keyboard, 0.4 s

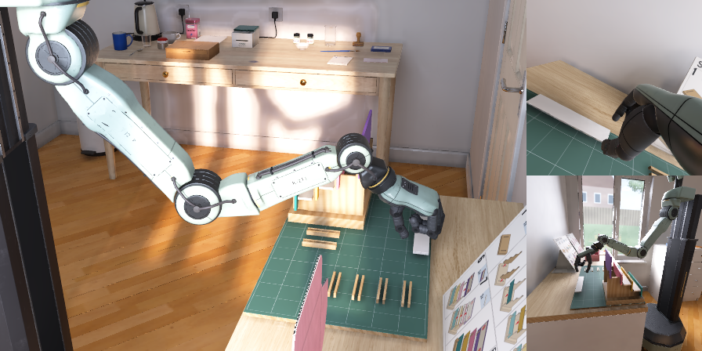R 339 721 1248, 16 97 17, 96 -11 -26, 27, tips 19 24 149, 20 88 150, 8 52 89, -13 49 79. Base. Camera 793, -1 42 91, 100 2 0

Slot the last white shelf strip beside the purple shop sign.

> d6 f2 s3 i1 j2 x1
